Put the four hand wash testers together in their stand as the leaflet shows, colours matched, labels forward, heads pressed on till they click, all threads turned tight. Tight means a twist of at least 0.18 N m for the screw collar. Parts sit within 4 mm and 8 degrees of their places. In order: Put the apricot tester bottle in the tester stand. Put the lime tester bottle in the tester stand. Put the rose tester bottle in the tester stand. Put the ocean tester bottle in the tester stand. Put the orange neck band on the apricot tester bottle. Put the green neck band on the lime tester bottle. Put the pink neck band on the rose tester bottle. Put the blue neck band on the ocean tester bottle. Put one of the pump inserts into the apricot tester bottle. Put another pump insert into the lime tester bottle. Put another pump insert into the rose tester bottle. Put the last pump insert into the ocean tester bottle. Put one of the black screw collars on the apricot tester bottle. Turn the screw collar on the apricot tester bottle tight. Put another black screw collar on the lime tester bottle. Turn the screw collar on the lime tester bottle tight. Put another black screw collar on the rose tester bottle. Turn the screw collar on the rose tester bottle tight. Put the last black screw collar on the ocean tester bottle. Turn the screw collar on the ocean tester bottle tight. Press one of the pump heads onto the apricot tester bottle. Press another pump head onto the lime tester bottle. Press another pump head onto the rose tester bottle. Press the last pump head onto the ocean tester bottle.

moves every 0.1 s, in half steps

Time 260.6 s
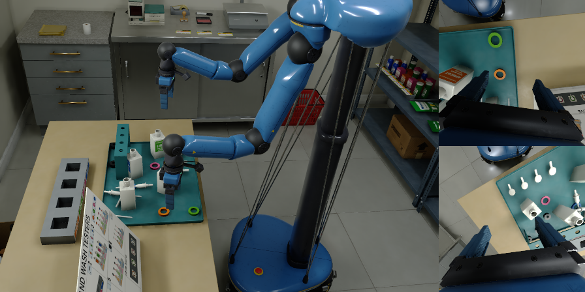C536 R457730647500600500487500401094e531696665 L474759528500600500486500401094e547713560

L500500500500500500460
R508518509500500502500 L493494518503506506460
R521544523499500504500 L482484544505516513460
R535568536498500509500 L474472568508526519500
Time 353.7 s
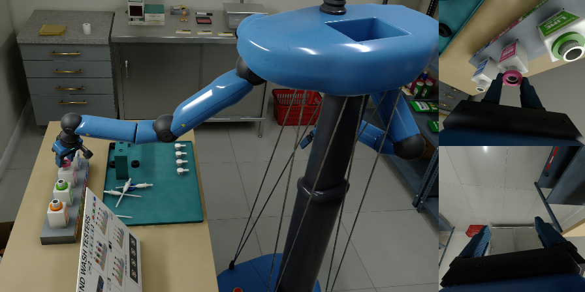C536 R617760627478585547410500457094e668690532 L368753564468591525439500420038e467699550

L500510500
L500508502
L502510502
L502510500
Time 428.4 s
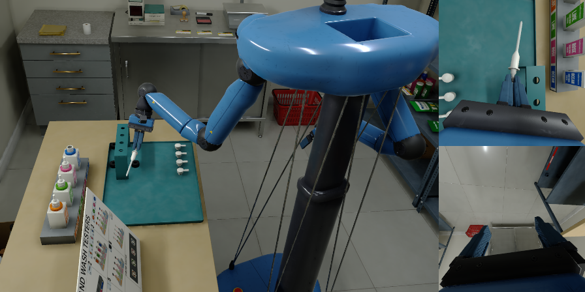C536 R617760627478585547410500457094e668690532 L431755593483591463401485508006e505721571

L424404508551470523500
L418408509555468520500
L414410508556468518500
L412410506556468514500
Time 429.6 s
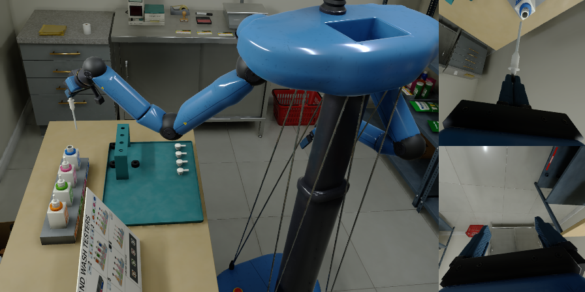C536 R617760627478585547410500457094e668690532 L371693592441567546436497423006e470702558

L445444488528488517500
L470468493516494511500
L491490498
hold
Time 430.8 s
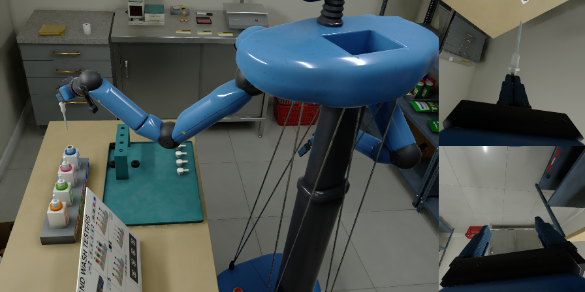C536 R617770627478585547410500457094e668700532 L365698590435558550439501421006e469709556

R500540500e500540500 L502540500e500542500
R500540500e500540500 L502538500e500540500
R500538500e500540500 L500538500e500538500
R500536500e500538500 L500536500e498538500
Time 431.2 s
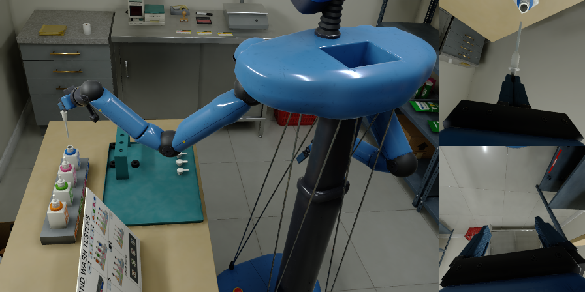C536 R617780627478585547410500457094e668709532 L365708590435558550439501421006e469719556

R500538500e500538500 L500538500e498538500
R500536500e500538500 L500536500e498538500
R500526500e502536498 L500526500e494534501
R502512500e502520498 L500510500
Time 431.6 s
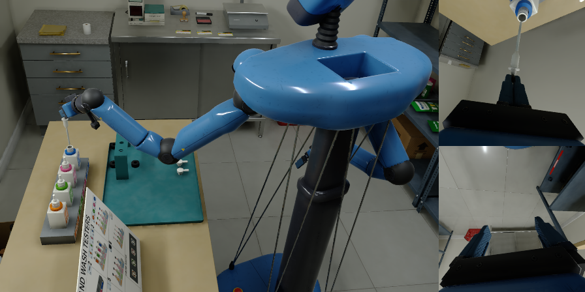C536 R617787627478585547410500457094e668718532 L365715590435558550439501421006e468727556

hold
R500500500
hold
hold
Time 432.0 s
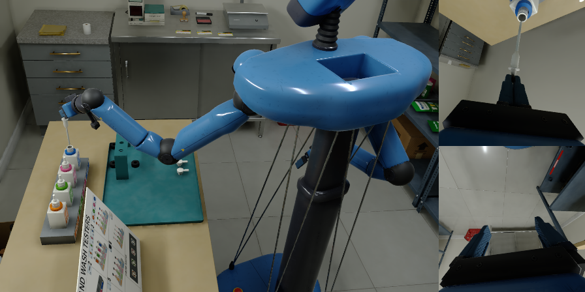C536 R617787627478585547410500457094e668718532 L365715590435558550439501421006e468727556

L502504500
L502506498
L502504498
L500508498
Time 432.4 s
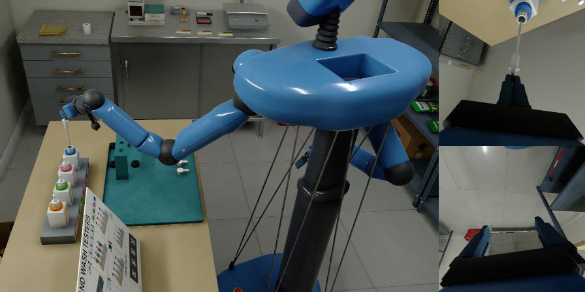C536 R617787627478585547410500457094e668718532 L366716590435558550439501421006e469728555

L500526500
L500548500
L500560500
L500562500
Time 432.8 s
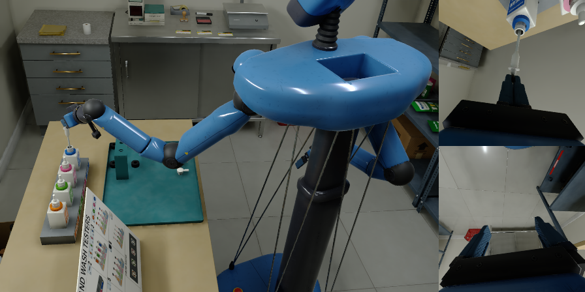C536 R617787627478585547410500457094e668718532 L365727590435558550439501421006e472731555

L502562500
L502554500
L500542500
L500534500
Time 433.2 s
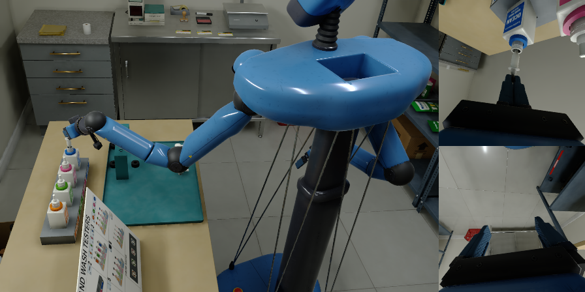C536 R617787627478585547410500457094e668718532 L365737590435558550439501421006e476735555

L502530500
L500526500
L500526500
L500524500
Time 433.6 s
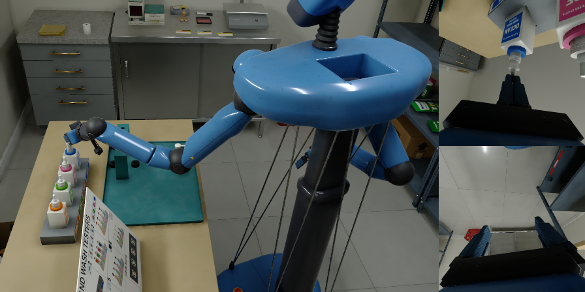C536 R617787627478585547410500457094e668718532 L366744590435558550439501421006e478737555

L502520500
L500514500
L500510500
hold
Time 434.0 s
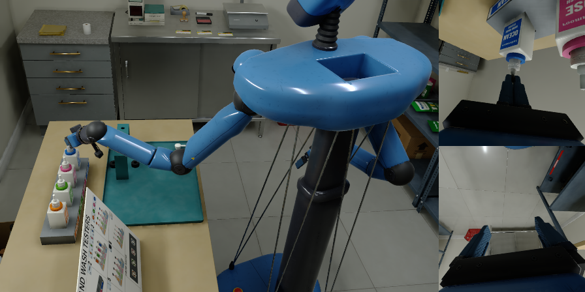C536 R617787627478585547410500457094e668718532 L366747590435558550439501421006e479738555

L500502500
hold
hold
L500502500500500500514
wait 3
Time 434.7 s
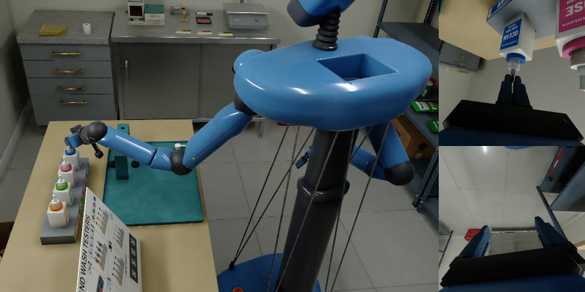C536 R617787627478585547410500457094e668718532 L366748590435558550439501421015e480738554

hold
hold
hold
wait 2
L500480500500500500534
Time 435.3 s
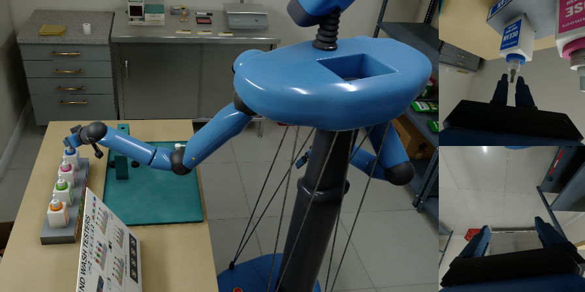C536 R617787627478585547410500457094e668718532 L366748590435558550439501421020e480738555

L500462500
L509460506501502494500
L521468516501506486500
L536490530503510475500
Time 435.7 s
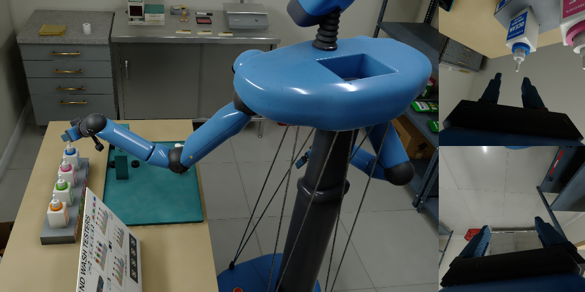C536 R617787627478585547410500457094e668718532 L367741591438560551438503421044e477735555

L546514538506512466500
L542530537508504458500
L533536533505492452500
L527540525503480449500
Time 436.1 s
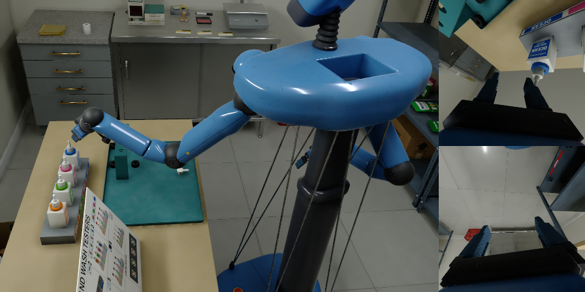C536 R617787627478585547410500457094e669718532 L377745600461573556441527424054e473732558

L524544518498470445500
L525546512492464445500
L527546511488462445500
L532546508484460446500
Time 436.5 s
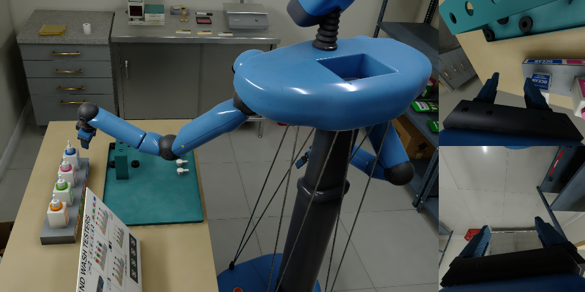C536 R617787627478585547410500457094e669718532 L382756603482588544479540411054e468726563

L538544505480462447500
L542542504478464447500
L543536504474466448500
L543530504473470452500
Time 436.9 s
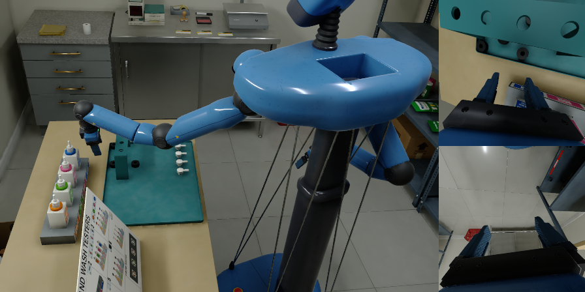C536 R617787627478585547410500457094e669718532 L391765604510596527519524405054e462718569

L543524504474474458500
L540528505478480470500
L534534506484488481500
L523532504
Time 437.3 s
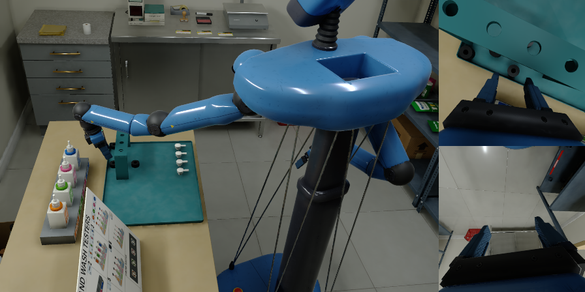C536 R617787627478585547410500457094e669718532 L399771605530594515537503407054e458709574

L511522502500498498500
L506514501
L502506502
hold
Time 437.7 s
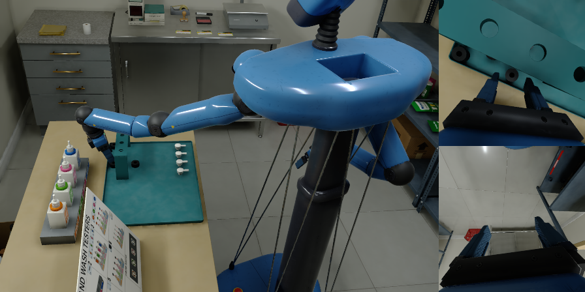C536 R617787627478585547410500457094e669718532 L402776606532594514538500408054e459710574

hold
hold
L504512501
L509526502
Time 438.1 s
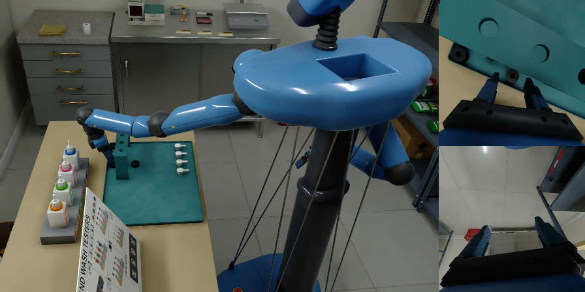C536 R617787627478585547410500457094e669718532 L403778606532594514538501408054e459711574

L511532502
L509532502
L509528502498500500500
L507522503
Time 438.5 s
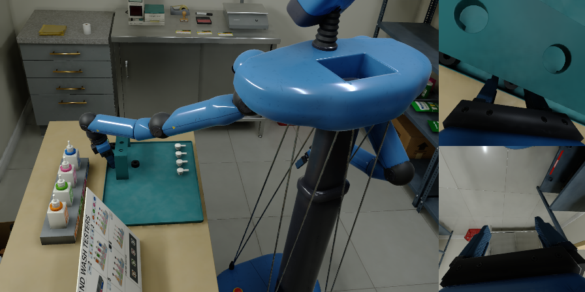C536 R617787627478585547410500457094e669718532 L405784607532594513538500408054e460712574

L505516503
L502508502
hold
L500500500
L500500500
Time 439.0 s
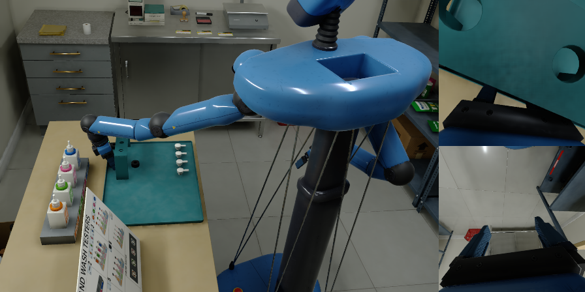C536 R617787627478585547410500457094e669718532 L405786607532594513538500408054e460712575

hold
L500500500500500500460
L500500500500500500460
L500498500500500500460
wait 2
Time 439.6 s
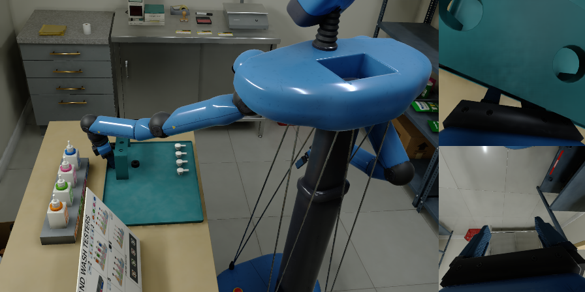C536 R617787627478585547410500457094e669718532 L405786607532594513538500408033e460712575

L500500500500500500462
hold
hold
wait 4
L500468500
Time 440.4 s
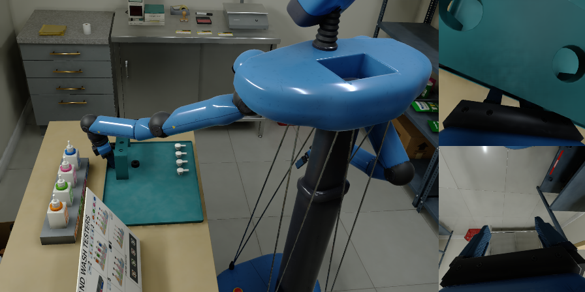C536 R617787627478585547410500457094e669718532 L405786607532594513538500408033e460711575

L495438493
L486428466502490502500
L474428438502478502500
L464440415505470503500
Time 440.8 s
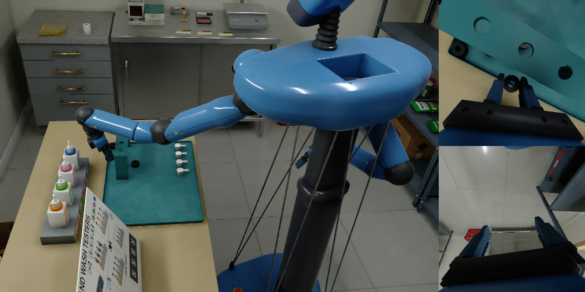C536 R617787627478585547410500457094e668718532 L402771600529594516546501411033e462717569

L456448405507464505500
L453450403509462506500
L452446405509460506500
L456444405507456507500
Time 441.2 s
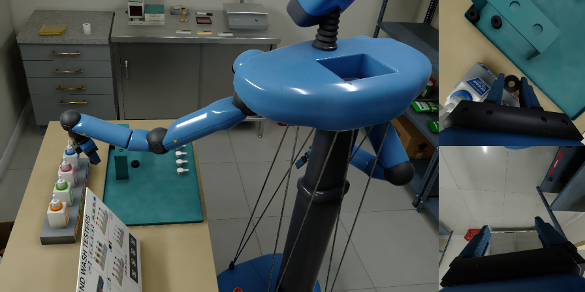C536 R617787627478585547410500457094e668718532 L391760579518594530569509429033e460717555

L460442404505454507500
L462444403505450503500
L465446399504446497500
L470450394500442492500
